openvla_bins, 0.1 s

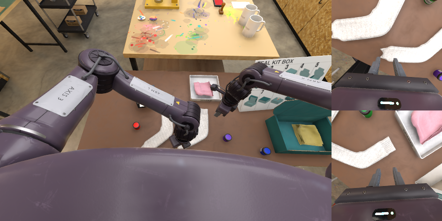R 277 6 709, -3 41 91, 55 -75 36, 34. L 74 157 668, 3 42 91, 90 -41 16, 37. Base. Camera 740, 0 -45 -89

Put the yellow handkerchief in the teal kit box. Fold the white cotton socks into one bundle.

122 124 135 126 124 115 87 128 129 130 128 128 128 86 128 128 128
